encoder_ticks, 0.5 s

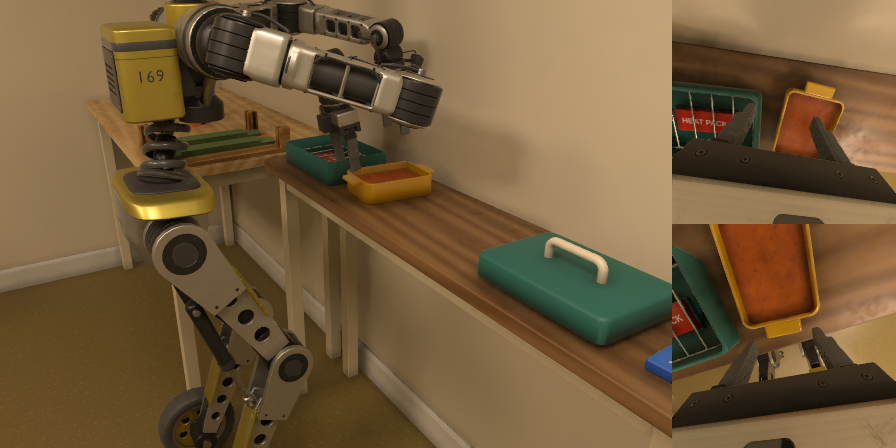R joints 70 29 -85 127 63 -98 100, 330 -65 93, 18 -2 -98, -9 -100 0, 76. L joints 93 10 -98 81 -93 80 -113, 490 -11 140, 14 -1 -99, -7 -100 0, 76. Torso joints 392. Base. Camera -268 -1185 471, 42 82 -39, 89 -46 -2
2844,2377,1075,3488,2759,933,3183,76,3111,2158,929,2965,992,2958,767,76,392,0,0,2048

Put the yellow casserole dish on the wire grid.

2844,2376,1076,3487,2760,933,3183,76,3050,1975,911,2702,962,2912,692,76,392,0,0,2048
